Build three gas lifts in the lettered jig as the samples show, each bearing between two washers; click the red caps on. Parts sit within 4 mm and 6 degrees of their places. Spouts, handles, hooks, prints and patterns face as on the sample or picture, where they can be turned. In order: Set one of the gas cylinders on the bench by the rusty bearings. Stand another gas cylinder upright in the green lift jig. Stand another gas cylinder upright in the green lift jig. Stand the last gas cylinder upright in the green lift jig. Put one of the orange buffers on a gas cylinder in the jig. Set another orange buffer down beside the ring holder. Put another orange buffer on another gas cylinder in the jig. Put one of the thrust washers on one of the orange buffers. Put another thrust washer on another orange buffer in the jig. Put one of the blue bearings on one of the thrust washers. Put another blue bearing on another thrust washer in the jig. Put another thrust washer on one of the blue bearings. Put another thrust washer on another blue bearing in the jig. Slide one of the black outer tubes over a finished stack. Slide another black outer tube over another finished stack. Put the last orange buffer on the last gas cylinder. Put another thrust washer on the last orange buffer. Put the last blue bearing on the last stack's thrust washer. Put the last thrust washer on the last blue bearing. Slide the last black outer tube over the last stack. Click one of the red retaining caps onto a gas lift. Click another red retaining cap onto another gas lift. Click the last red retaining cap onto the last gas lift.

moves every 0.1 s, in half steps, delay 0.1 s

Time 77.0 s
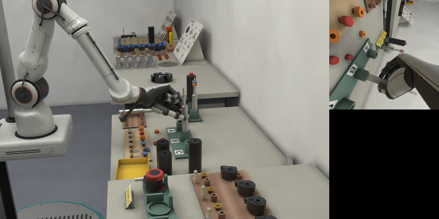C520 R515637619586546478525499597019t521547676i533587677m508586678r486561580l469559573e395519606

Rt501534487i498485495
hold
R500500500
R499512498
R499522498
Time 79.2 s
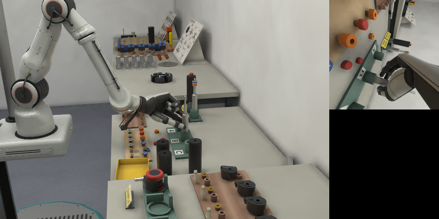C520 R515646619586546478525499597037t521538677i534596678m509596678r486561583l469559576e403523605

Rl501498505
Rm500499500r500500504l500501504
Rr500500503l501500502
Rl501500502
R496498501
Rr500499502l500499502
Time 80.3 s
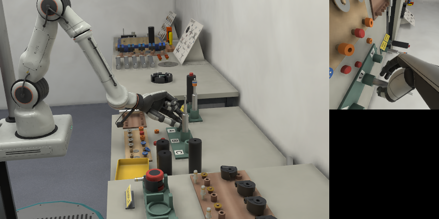C520 R508644621583552479525499597038t521537677i534596678m509596678r486557594l470556585e394519606

R431472539506494529500
R450480546507490533500
R463488550509488536500
R468490549508488538500
R469490552508486538500
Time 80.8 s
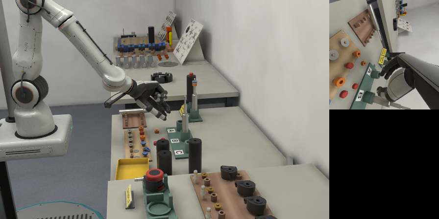C520 R493640634566575490516499599038t521537677i534596678m509596678r486557594l470556585e378514609

R469490552511486536500
R469492552511486536500
R469492552509486536500
R471494552509486536500
R471494552510486538500
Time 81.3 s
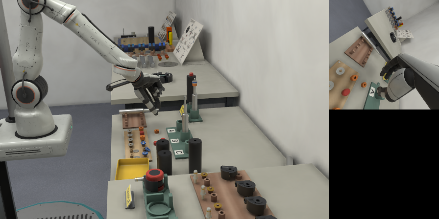C520 R484639650539592503505494600038t521537677i534596678m509596678r486557594l470556585e382515610

R469494552510486538500
R469494552509486536500
R469496552509488536500
R470496554511488536500
R470498554511486536500
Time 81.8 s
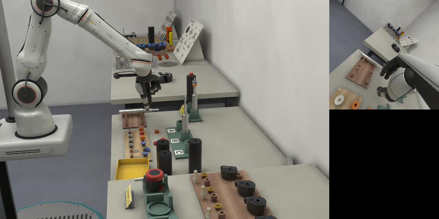C520 R474638665505599514496487599038t521537677i534596678m509596678r486557594l470556585e393519613

R470498554511486536500
R470498554511486536500
R470498554511486534500
R468498553511488536500
R468500553511488536500
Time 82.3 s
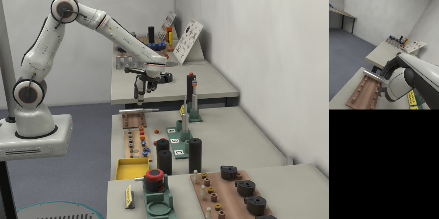C520 R464637680471594520490476597038t521537677i534596678m509596678r486557594l470556585e408526619

R472520555510488532500
R477546554508490525500
R483552539506496516500
R492542523
R496522507
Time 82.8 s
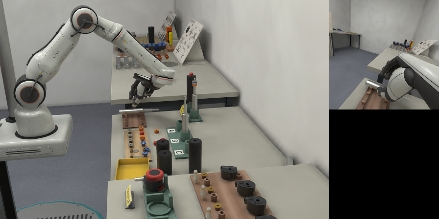C520 R458646692453585522488469594038t521537677i534596678m509596678r486557594l470556585e421537626

R498508501
hold
hold
hold
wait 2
R499514502
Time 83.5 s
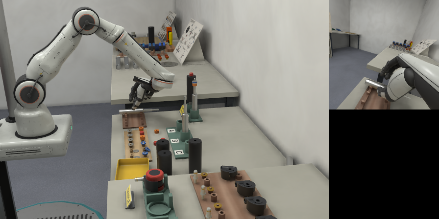C520 R458647692453585523489469594038t521537677i534596678m509596678r486557594l470556585e422537626

R498528508500498500500
R497536512
R497534512
R498528508
R498522506
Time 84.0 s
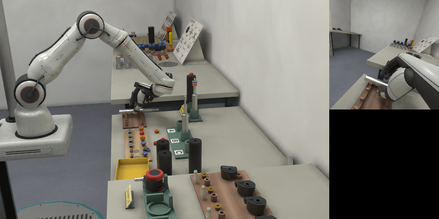C520 R458656695453585522488469594038t521537677i534596678m509596678r486557594l470556585e426542629

R498512501
R498502499
hold
hold
Rt500503500i500498500m500497500
Rt500509500i500492500m500492500
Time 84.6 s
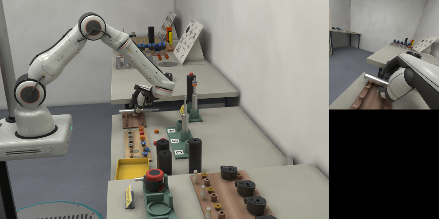C520 R458658696453585522488469594038t521537677i534596678m509596678r486557594l470556585e426543629

Rt500512500i500489500m500488500
Rt500512500i500489500m500488500
Rt501500499i500498500m500500499
Rt502512495i498497498m500496496r500500498l500500498
Rt503526490i497491496m500490494r500500496l501500496
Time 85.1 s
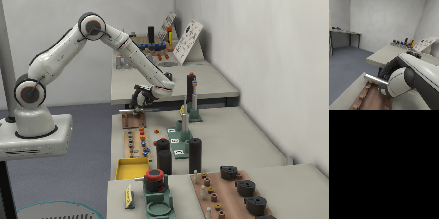C520 R458657696453585522488469594023t521543677i534587678m509588678r486557594l470556585e426543629

Rt504535486i497486494m499485493r500500496
Rt503532488i498485495m499484493r500500496l501501496
Rt503532488i498484495r500500496l501501496
Rr500500496
Rr500501496l500501497
